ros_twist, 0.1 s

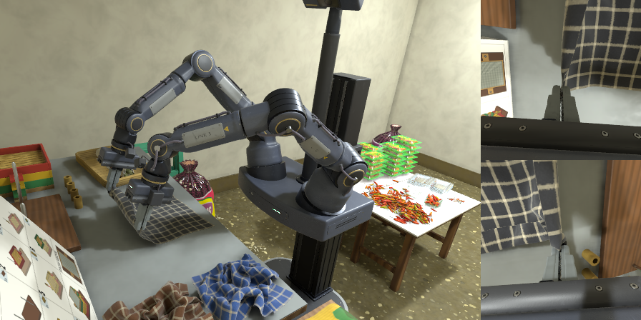R 638 -236 862, 33 1 -94, 94 1 33, 2. L 638 12 863, 32 0 -95, -95 -1 -32, 2. Base. Camera 904 759 1390, -57 -72 -39, -80 59 7

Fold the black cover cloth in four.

right_twist: {linear: {x: -0.088, y: 0.000, z: 0.071}, angular: {x: 0.00, y: 0.10, z: 0.00}}
right_gripper: {position: 0.003}
left_twist: {linear: {x: -0.086, y: 0.001, z: 0.071}, angular: {x: 0.01, y: 0.13, z: 0.00}}
left_gripper: {position: 0.001}
cmd_vel: {linear: {x: 0.000, y: 0.000}, angular: {z: 0.00}}
